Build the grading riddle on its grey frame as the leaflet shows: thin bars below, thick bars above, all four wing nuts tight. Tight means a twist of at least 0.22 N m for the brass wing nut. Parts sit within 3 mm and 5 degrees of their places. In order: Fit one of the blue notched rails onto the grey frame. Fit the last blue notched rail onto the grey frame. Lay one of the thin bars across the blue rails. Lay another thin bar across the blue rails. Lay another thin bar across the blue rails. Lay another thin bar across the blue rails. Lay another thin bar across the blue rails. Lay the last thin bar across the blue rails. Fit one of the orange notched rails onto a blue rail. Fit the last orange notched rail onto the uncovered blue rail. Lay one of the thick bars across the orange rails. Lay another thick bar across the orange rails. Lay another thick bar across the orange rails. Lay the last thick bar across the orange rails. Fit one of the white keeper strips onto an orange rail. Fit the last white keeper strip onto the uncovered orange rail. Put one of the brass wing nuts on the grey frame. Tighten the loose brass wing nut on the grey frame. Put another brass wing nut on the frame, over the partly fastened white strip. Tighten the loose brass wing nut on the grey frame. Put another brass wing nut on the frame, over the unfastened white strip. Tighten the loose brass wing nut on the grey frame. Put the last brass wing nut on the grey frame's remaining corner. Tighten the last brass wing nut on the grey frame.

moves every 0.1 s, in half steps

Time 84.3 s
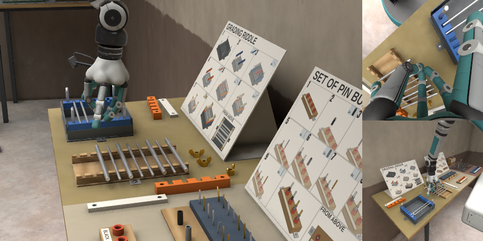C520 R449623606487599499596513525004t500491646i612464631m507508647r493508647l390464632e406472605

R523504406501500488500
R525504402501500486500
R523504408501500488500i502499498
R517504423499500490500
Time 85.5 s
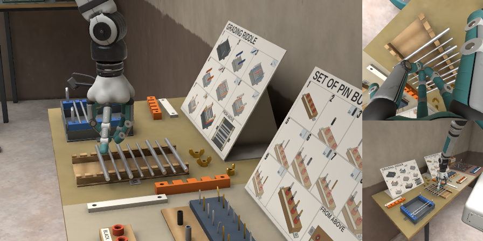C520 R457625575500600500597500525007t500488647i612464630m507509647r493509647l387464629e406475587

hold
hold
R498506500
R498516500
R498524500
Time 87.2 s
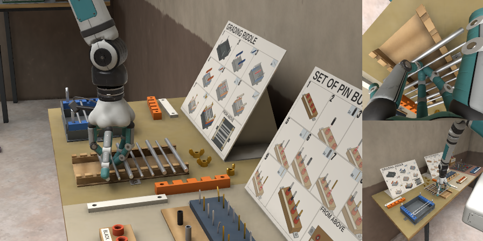C520 R457639575500600500597500525004t500487647i613463629m507506646r493506646l387464629e412485585

R500508500500500500500r500506502
Rm500506502
Rt500502499m499507503r500507503
R500508502500500500500r500508503
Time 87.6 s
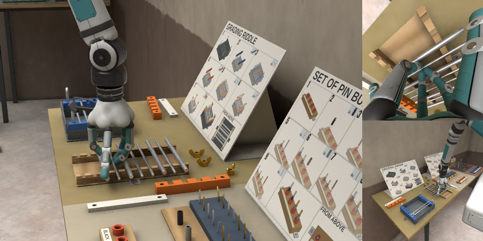C520 R457639575501600500597499525004t500488647i613463629m507506645r493506645l387464629e412485585

R500508502501500494500t500502499m499508503
R500508500503500490500t500502499r500508503
R500506500503500490500t500502499m500508503r501509503
R500506500501500492500m500508503
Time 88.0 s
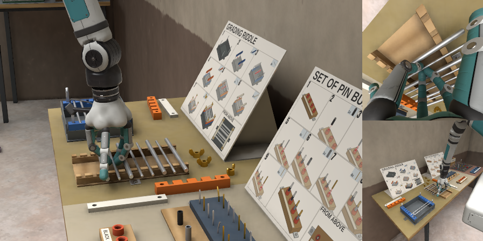C520 R457639575506600502597494525005t500490646i613463629m506508646r493508646l387464629e411484584

hold
hold
Rt500499501
hold
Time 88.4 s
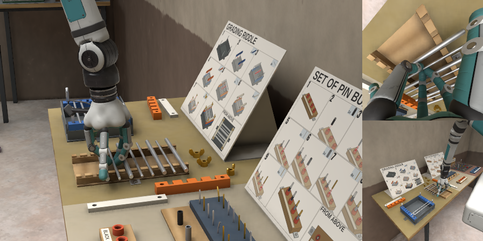C520 R457639575508600502597492525005t500491646i613463629m507509646r493509646l387464629e411484584

Rt500498502m500507503
Rr501508503
Rt500501500m499502501r501502501
Rt500504498i496501504m497497498r503497498l502501502
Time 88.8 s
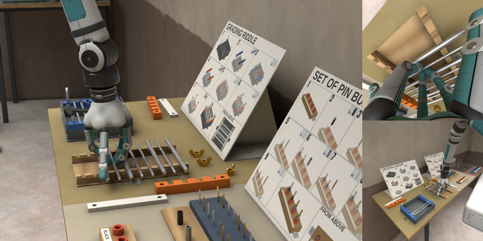C520 R457639575508600502597492525005t500491646i613463629m507509647r493509647l387464629e411484584

Rt500504497i494502505m497496497r503496497l506502505
Ri494502505r503497498l507502506
Rt500505497i494502505m497499499r503499499l506502505
Ri494502505l506502505
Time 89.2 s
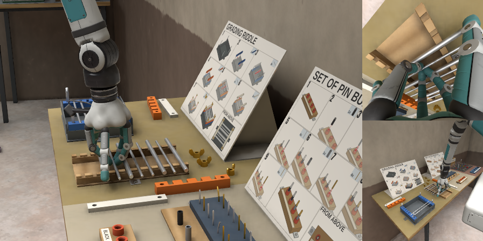C520 R457639575508600502597492525004t500490646i606466635m506507646r493507646l394466636e411484584

R500504500i494502505l506502505
R500500500i494502504
R502494500l503501502
R502490500
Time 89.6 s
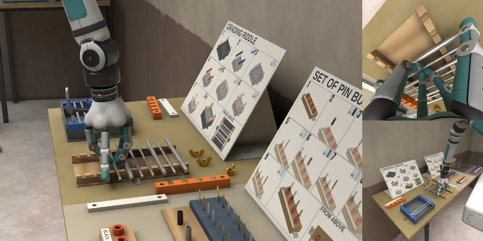C520 R457638575508600502597492525005t500490646i603466637m506508646r493508646l397467638e411483584

R500484500i494502504m497497498r503497498
R500472500i494502504
R500466500i494502504
R498470500m497498498
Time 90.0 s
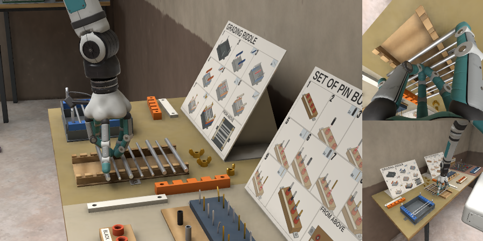C520 R457633575508600502597492525001t500493644i596468642m506507646r493506646l402468641e409480585

R498480500t500496503i503499498m500501501r501502501l493498495
R498490500t500500503i517495487m497499501r503499501l485495488
R498496500t500502502m496497503r504497502
Rt500505500m495495502r505495502
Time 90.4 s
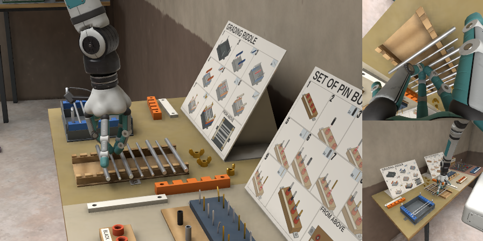C520 R457631575508600502597492525001t500493647i610464631m507507650r493507649l389464631e408478585

Rt500505498i503499497m495496496r505496497l497499497
Rt500507496i495501504m493492495r507493495l502500502
Rt500505497i494502505m494495497r506495496l504501503
hold
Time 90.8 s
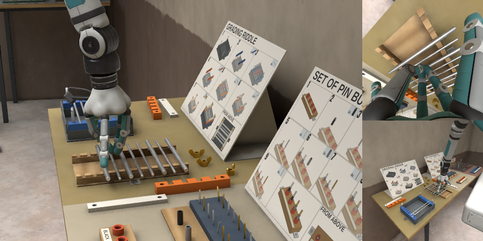C520 R457631575508600502597492525000t500495647i607465634m506506651r494506650l392465633e408478585

R498500500i497501503r506495497
R498510500500500502500t500502498i501500500m496497497r504497497l499500499
R496520500500500504500t500497499i504499497m499502497r502501497l496499497
R496522500499500506500t500495500i506498495m502507499r498506500l495498496
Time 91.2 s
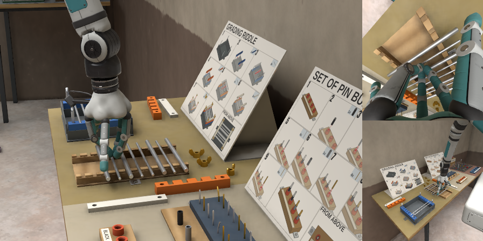C520 R457634575506600501597494525001t500493646i609465633m507506649r493506649l389464631e409480585

R498518500m500504497r500504498
R498516502t500497500r500502498
R498514502
R498510500
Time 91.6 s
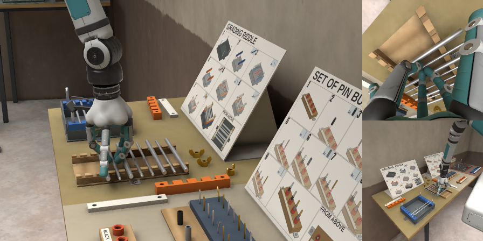C520 R457638575505600501597495525007t500489646i612464630m507509647r492509647l387463629e411483585

R498508500
hold
Rr501501500
hold
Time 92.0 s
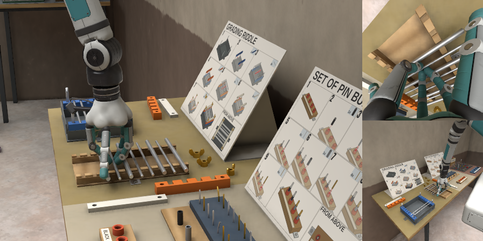C520 R457638575505600501597495525006t500489646i613463629m507508646r493508646l387463629e411484585

Rt500499501
Rt500501500m499500500r502500500
Rt500504498i498500501m497497498r503498498l502501501
Rt500507495i495502505m495495496r505495496l505502505
Rt500507496i494502505l506502505
